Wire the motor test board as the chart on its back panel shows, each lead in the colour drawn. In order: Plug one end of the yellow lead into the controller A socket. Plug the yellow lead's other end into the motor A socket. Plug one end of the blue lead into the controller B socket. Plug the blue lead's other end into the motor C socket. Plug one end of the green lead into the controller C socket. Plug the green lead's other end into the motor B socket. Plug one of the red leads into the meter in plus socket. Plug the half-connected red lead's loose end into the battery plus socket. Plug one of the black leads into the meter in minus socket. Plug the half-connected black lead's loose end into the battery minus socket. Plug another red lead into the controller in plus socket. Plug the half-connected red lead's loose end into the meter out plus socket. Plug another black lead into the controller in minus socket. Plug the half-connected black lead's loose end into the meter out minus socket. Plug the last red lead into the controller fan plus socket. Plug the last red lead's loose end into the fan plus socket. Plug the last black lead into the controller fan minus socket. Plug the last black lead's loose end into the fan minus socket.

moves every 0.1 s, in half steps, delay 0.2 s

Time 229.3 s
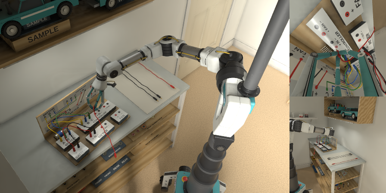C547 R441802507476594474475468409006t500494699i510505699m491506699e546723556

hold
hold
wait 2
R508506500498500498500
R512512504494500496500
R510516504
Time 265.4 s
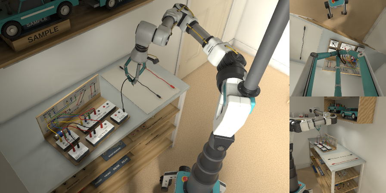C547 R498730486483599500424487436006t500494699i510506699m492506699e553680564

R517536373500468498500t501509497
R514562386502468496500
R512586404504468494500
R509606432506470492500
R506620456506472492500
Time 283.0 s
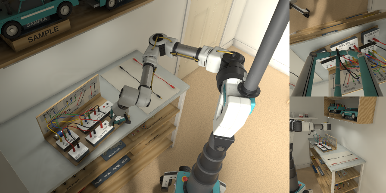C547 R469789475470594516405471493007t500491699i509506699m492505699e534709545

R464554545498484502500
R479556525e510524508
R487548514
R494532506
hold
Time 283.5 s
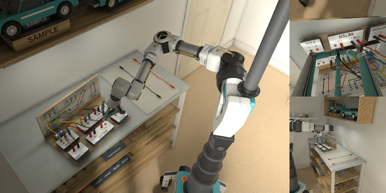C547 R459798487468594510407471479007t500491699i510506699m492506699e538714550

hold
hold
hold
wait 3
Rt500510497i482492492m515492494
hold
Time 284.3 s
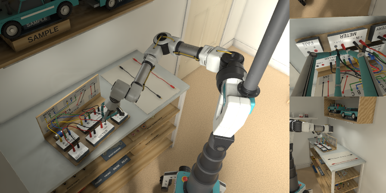C547 R458802488468594510407470479007t500491699i510506699m492506699e538715550

hold
hold
R508504494502500508500
R514510493503500516500
R514514493503500516500
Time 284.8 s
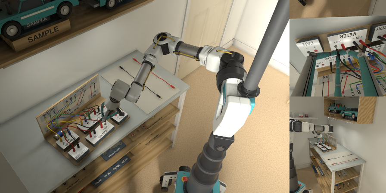C547 R458802488467594511407469479007t500491699i509506699m492505699e539715550

R506510496
R498508500
R496508502
R498508500
R500508498
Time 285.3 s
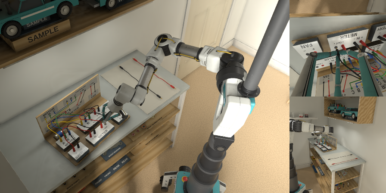C547 R459804488460591512409463479007t500491699i509506699m492505699e540718551

hold
R502502496
hold
hold
hold
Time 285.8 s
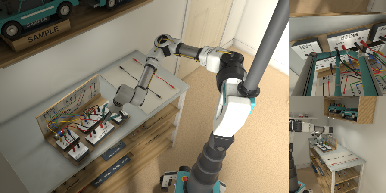C547 R459805488460591512409463479007t500491699i509506699m492505699e540719551

hold
R500500498
hold
hold
R498500500495500486500t501515494i475487488m523489490
R494498502491500470500t501516493i473486486m525489488
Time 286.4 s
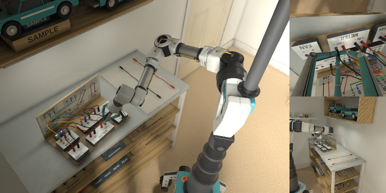C547 R459806488460591512409463479007t500491699i509506699m492505699e540719551

R490498502488500457500m525488488
R490498502488500453500t501515494
R492498502488500453500e466478457
R492500500488500455500i474485487
R496504498491500470500t501515494m524489489
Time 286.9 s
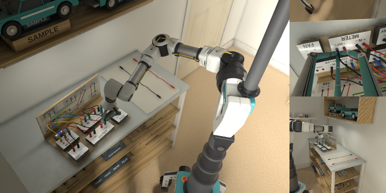C547 R458806488486599504403487481005t500493698i509507698m493505698e535715545

R502512498495500484500t501515494
R508518498
R508522500t500517493i476485489m522486490
R506524498
R506524498
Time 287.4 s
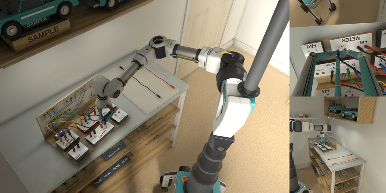C547 R458808488499600500402499481005t500493698i509506698m493504697e532714541

R506528500
R506532500
hold
hold
hold
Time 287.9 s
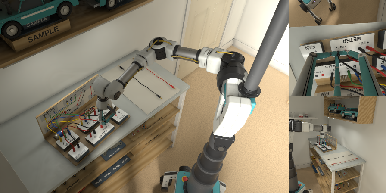C547 R459810488499600500402499481004t500493698i508507698m492502697e532716540

R504514498t500509497i488492496m512494496
R502506498t500500501i500500501m500500501
R502496496500500500500t500499500i501500500m499500500
R506484496t500498500i501500500m499501500
R524458491t500498499i501501499m499501499
R547438488t500498499i502501499m499502499
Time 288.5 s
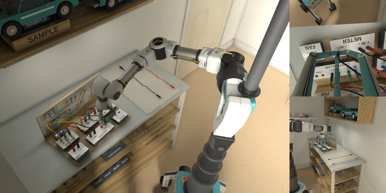C547 R459810488500600500402500481008t500491698i510508699m489502698e532716541

R577428483t500498500e526460549
R601428484500502498500t500497500i501500500m499502500
R616432499496508494500t500496501i502500501m498502501
R617432517492516490500t500496502m498503502
R615434541491522486500i502500501
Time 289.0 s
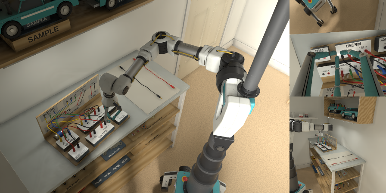C547 R472797485499600499402499482014t500487698i512509698m488505697e538709551

R608438554489526482500t500498501m499502501
R603448572487530477500e589472582
R597458584487530475500
R592474598489530476500
R588486606489530476500
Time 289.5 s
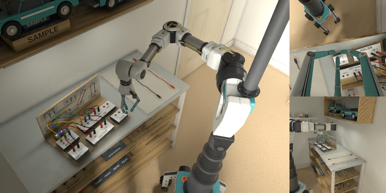C547 R498784497510599489401510501020t500483700i514509699m486508699e556703569

R582494611489530476500
R578500613491530476500
R576504615491530476500
R576508615493528476500e597498536
R575512617493528476500e593494530
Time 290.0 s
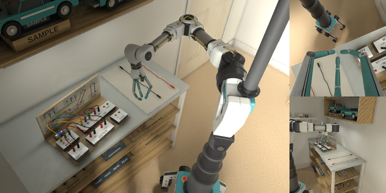C547 R515783518522595479405526519020t500483700i514509699m486508699e579703581

R574518615493526476500
R574524615493526474500
R574530615495526474500
R572534613497526474500
R570540613497524476500
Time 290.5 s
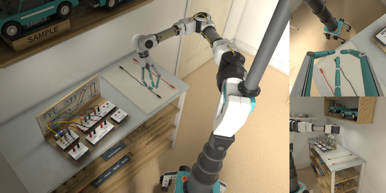C547 R532786542533588467418544535020t500483700i514509699m486508699e597703586

R568546611497522476500
R568552611497520476500
R568554609499520476500
R566556607499520476500
R558566594499518478500e474522493
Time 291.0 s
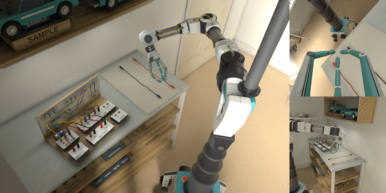C547 R547795566542580457434559546020t500483700i514509699m486508699e603706587

R549578578499514482500e456528490
R532576549500508488500
R517564525
R508540506
hold
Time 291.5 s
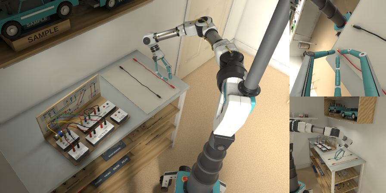C547 R558812583548573451449569552020t500483700i514509699m486508699e597711585

hold
hold
hold
hold
hold
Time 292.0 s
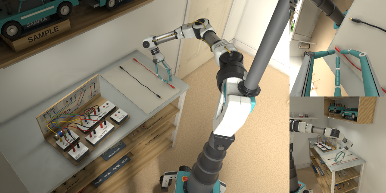C547 R558814584548573451449568552020t500483700i514509699m486508699e596712585

hold
hold
R500494496
R500494496500502500500
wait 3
R512508488500502500500
R523518479500506500500
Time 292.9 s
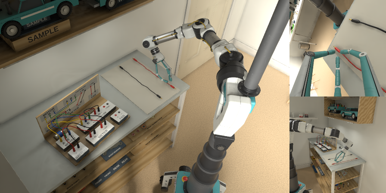C547 R558814584547573451449568553020t500483700i514509699m486508699e596712585

R531528469500508500500
R531532469500508500500
R525530473
R517524481
hold
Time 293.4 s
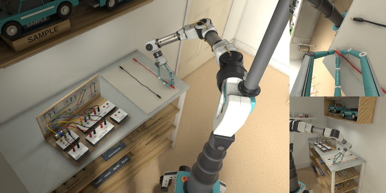C547 R563820579545573449452569555020t500483700i514509699m486508699e600713586

R506504494
Ri501501501
Ri501502501m499502501
Rm499503501
Ri502503502
Rt500506500i487494497m513494497
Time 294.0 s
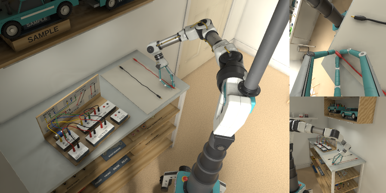C547 R564821577545573449452568555018t500483700i514506699m487506699e600713586

Ri482492493m518492493
hold
Ri486497494m514497494
Rt500503500i486499495
Rt500504499
Rt500505499
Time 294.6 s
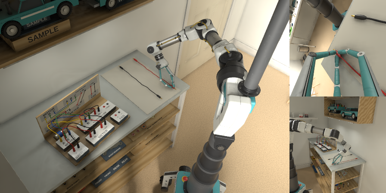C547 R564822577545573449452569555008t500488700i510502697m491502697e600713586

hold
hold
hold
R511486486504500504500
R523478473510500508500
R538476457517500517500
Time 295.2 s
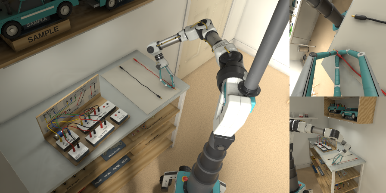C547 R564822577545573449452569555007t500490700i510503697m491503697e601713586

R548482448525498523500
R550490444529498527500
R550492440531498531500
R552494440531498531500
R552496438531498531500
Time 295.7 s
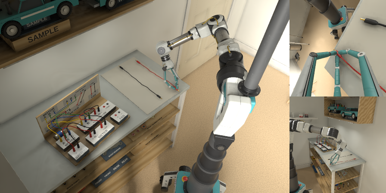C547 R571820570535586462443552564007t500490700i509503697m491503697e625704587

R548504442531498531500e599464478
R542514448529498531500e581470477
R534530459527498529500e553480482
R523546471527498527500e528494489
R517560479525498525500
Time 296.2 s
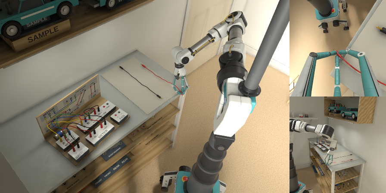C547 R580822560514598484433522571007t500490700i509503697m491503697e644697582

R513564482525498523500
R511556484521498521500
R509544486515498517500e476508507
R504528492510498510500
R502512494
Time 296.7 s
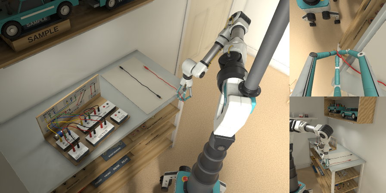C547 R582834557498600502431498572007t500490700i509503697m491503697e643699583

hold
hold
hold
hold
hold
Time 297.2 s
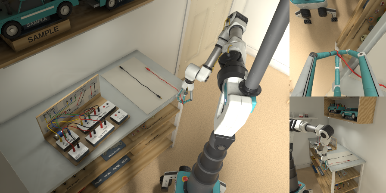C547 R582837556495600505431493572007t500491700i509503697m491503697e641699583

R500500500
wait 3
Rt500499500i490498496m511498496
R500496498502500500500i496499499m504499499
R498496498506500494500i501500500m499500500
R494498496513500486500t500499500i501501500m499501500
R490500494517502479500t500498500i501502500m499501500
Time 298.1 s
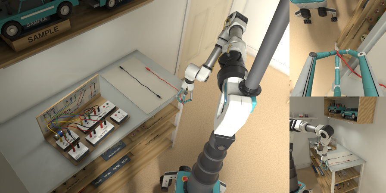C547 R582837557496600506431493572009t500489700i511503698m490503698e641699584

R488500496521502475500t500497500i501502500m498502500
R490500496521502477500t500493500i505503500m495504500
R492498496519500479500t500490500i509506501m491507501
R496498496513500486500i507505502
Ri503503501m497503501
